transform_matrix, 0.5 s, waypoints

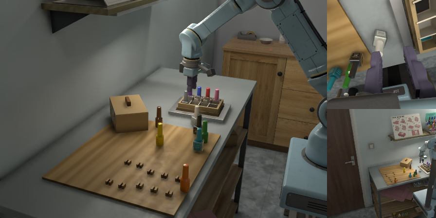R 571 -116 142, 1 0 -100, -15 -99 0, 28. Base. Camera 186 1133 634, 33 -85 -41, -93 -37 2
matrix: 0.988 -0.153 0.007 0.571 -0.153 -0.988 0.004 -0.116 0.007 -0.005 -1.000 0.142; gripper: 0.028
base: 0.000 0.000 0.000

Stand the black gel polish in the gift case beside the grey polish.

matrix: 0.939 -0.344 0.003 0.505 -0.344 -0.939 0.003 -0.002 0.002 -0.003 -1.000 0.127
